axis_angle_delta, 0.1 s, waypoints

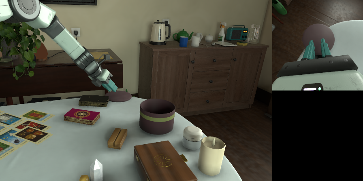R 569 463 52, 60 25 -76, 56 -80 19, 24. Camera 371 -524 446, 29 88 -37, 95 -30 3

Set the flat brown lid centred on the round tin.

position: -0.7 1.4 -0.1; rotation: -0.66 -0.61 0.44 10.3
